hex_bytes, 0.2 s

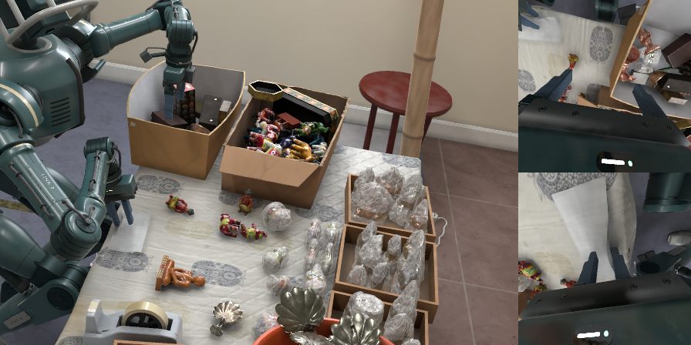R -201 1142 1540, 30 95 0, -95 30 5, 26. L -108 916 1774, 0 100 0, 16 0 99, 110. Camera 1717, 7 53 85, 99 -13 0

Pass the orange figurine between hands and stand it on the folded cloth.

8017C573F800800800C3C800800800800800800000
